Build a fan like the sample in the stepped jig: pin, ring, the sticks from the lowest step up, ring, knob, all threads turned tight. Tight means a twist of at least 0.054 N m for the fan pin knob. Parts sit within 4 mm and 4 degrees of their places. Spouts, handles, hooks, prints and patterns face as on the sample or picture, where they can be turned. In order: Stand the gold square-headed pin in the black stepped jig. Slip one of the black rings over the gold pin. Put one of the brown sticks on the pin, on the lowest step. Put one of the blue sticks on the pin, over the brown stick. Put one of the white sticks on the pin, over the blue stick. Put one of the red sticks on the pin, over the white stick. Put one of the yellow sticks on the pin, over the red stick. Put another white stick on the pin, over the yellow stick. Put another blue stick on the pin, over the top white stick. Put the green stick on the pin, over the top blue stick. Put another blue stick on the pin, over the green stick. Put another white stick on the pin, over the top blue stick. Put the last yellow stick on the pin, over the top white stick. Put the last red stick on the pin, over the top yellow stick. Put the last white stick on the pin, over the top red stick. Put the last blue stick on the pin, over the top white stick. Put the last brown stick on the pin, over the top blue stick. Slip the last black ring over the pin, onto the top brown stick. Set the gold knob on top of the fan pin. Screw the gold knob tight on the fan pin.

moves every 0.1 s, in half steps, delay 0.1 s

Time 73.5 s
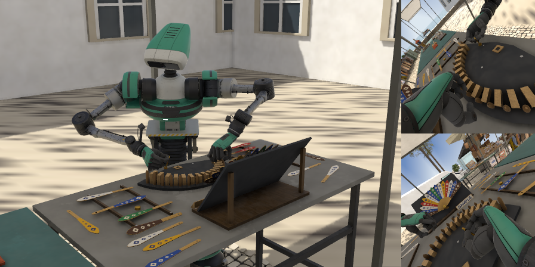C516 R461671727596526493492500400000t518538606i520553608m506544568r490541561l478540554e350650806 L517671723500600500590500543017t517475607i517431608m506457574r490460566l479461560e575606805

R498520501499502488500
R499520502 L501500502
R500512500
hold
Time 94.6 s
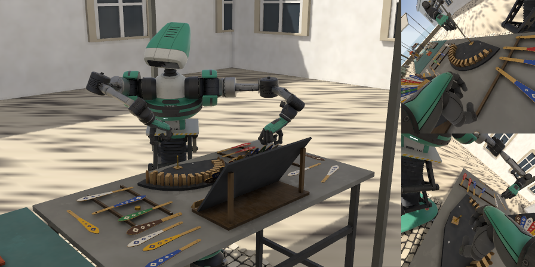C516 R449651729502600502588497548017t517525606i517570608m507544574r490540566l478539559e376591776 L575660742500600500598500522017t517475607i517431608m506457574r490460566l479461560e583608825

R466484474497508503500
R482492488
R493496498498502501500
hold
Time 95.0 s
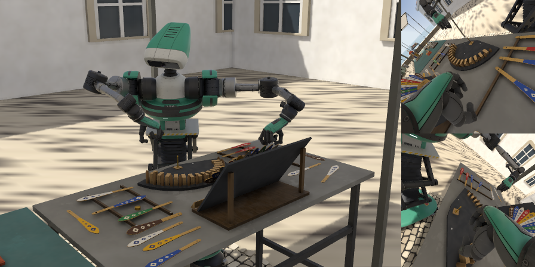C516 R442649724500600500590499543017t517525606i517570608m507544574r490540566l479539560e374590777 L575660742500600500598500522017t517475607i517431608m506457574r490460566l479461560e583608825

hold
hold
R504500499500502500500
R512498497499504496500
R521498494500508492500
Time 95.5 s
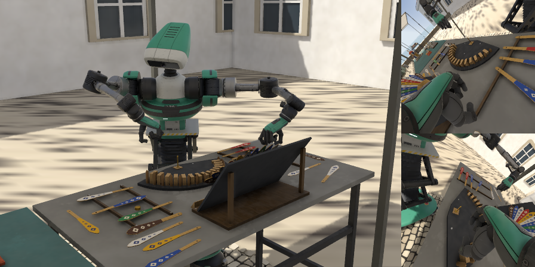C516 R443649724500600500591500542017t517525606i517570608m507544574r490540566l479539560e374590777 L575660742500600500598500522017t517475607i517431608m506457574r490460566l479461560e583608824

R533496491498512486500e502500499 Le502500499
R544494488499518482500e502500499
R554492483500524477500e499502498
R563488479501528473500e501504498
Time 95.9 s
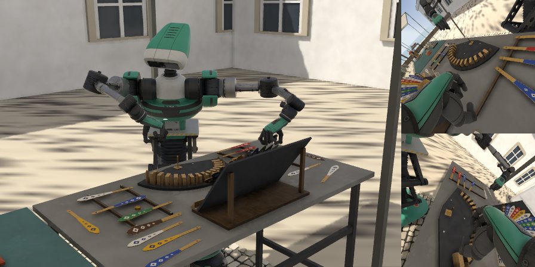C516 R451648722511599499594490533017t517525606i517570608m507544574r490540566l479539560e375591777 L575660742500600500598500522017t517475607i517431608m506457574r490460566l479461560e583608825

R565486474502534468500e499506498
R568482467503540466500e499512496
R567476457505546465500e498512499
R564474452507552463500e501510496
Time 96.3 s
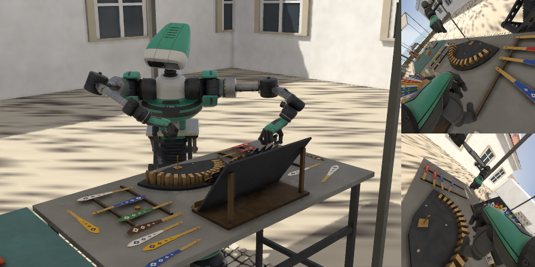C516 R465644715531595495595469509017t517525606i517570608m507544574r490540566l479539560e376593776 L575660742500600500598500522017t517475607i517431608m506457574r490460566l479461560e583608825

R556474445510558462500e499508498
R543478438515562463500e501514496
R531482431519566464500e503514495
R515492427522570467500
